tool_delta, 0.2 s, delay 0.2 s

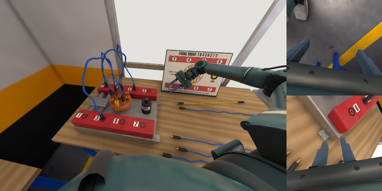R 175 392 490, -72 69 -4, -61 -61 51, 30. L -361 895 -189, 2 100 0, -94 2 -33, 110. Base. Head -20 43. Camera 1320, 0 68 73, 100 0 0

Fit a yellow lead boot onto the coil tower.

R465439475495506556500 L500500500 B500500500
